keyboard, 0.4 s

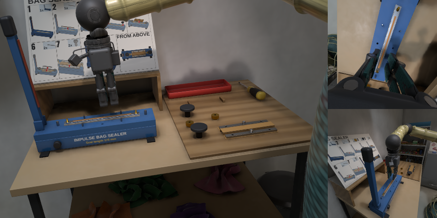R -181 306 818, 2 100 1, -16 -1 99, 24. Base. Camera 435, -3 40 92, 100 7 0

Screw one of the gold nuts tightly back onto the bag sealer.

> d92 r14 w8 j1
